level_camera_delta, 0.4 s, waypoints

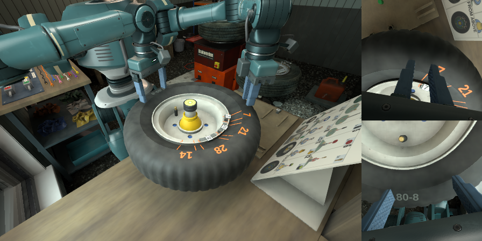R -106 286 480, 0 100 0, -57 0 -82, 90. L 178 280 405, 0 100 0, 5 0 -100, 22. Base. Camera 526, -4 66 75, 100 6 0

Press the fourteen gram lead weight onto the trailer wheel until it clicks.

R500500500 L573520566500427500500 B500500500
